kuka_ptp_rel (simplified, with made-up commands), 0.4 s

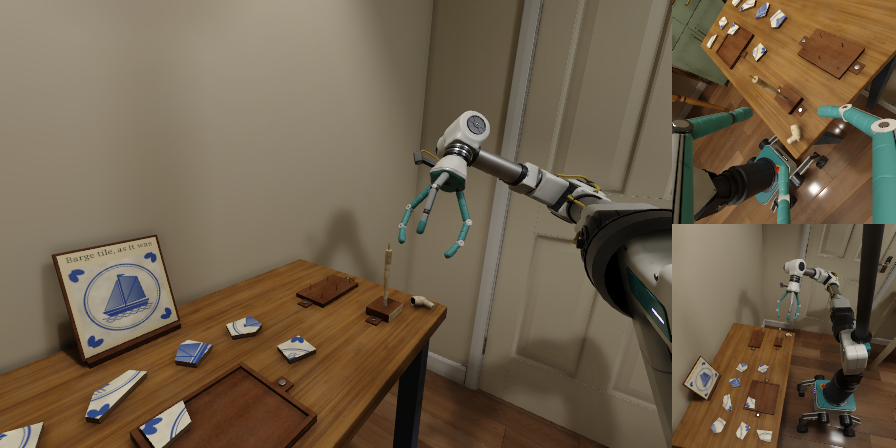R joints 11 90 33 120 -49 83 -56, 435 -215 131, 10 63 -77, 7 -78 -62, 99, tips 0 -53 200, 49 28 200, -50 29 200. Torso joints 122. Camera 281 399 313, 50 -83 -24, -85 -52 3

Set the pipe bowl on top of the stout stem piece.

PTP_REL {A1 1.03, A2 10.10, A3 -0.92, A4 3.12, A5 -2.06, A6 -2.22, A7 24.34}
GRIP(61.4)
SET_thumb({thumb_x 0.0, thumb_y 16.6, thumb_z 0.0})
SET_index({index_x -14.3, index_y -7.8, index_z 0.0})
SET_middle({middle_x 13.1, middle_y -7.7, middle_z 0.0})
